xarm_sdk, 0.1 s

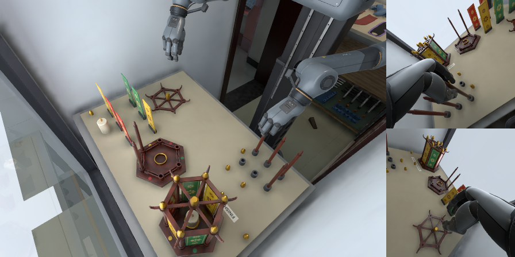R 421 -270 266, -1 1 -100, 87 50 0, 30, tips 17 24 124, 26 70 124, 6 69 124, -13 40 67. L 335 169 179, 2 -1 -100, -100 6 -2, 15, tips 17 -31 123, 25 -63 125, 6 -63 124, -13 -40 66. Base. Camera 827 353 748, -39 -47 -79, -80 60 4
right.set_servo_cartesian([421.1, -269.5, 266.2, -179.9, -0.9, 119.9])
right.set_gripper_position(262)
right.move_thumb(17.0, 23.6, 123.7)
right.move_index(25.6, 70.0, 124.4)
right.move_middle(5.6, 69.5, 124.1)
right.move_ring(-13.1, 40.3, 67.1)
left.set_servo_cartesian([334.7, 169.2, 178.6, -178.9, -0.4, -93.6])
left.set_gripper_position(134)
left.move_thumb(17.0, -31.3, 123.2)
left.move_index(24.9, -62.6, 124.6)
left.move_middle(5.6, -63.3, 124.3)
left.move_ring(-13.1, -40.5, 66.0)
base.move(0.0, 0.0, 0.0)

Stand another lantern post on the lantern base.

right.set_servo_cartesian([421.2, -269.6, 266.3, -179.9, -0.9, 119.9])
right.set_gripper_position(263)
right.move_thumb(17.1, 23.6, 123.8)
right.move_index(25.5, 70.2, 124.4)
right.move_middle(5.6, 69.7, 124.2)
right.move_ring(-13.1, 40.3, 67.2)
left.set_servo_cartesian([334.7, 169.1, 175.5, -178.8, -0.4, -93.6])
left.set_gripper_position(78)
left.move_thumb(16.7, -33.8, 123.0)
left.move_index(24.9, -60.6, 124.5)
left.move_middle(5.6, -60.7, 124.1)
left.move_ring(-13.1, -40.4, 65.8)
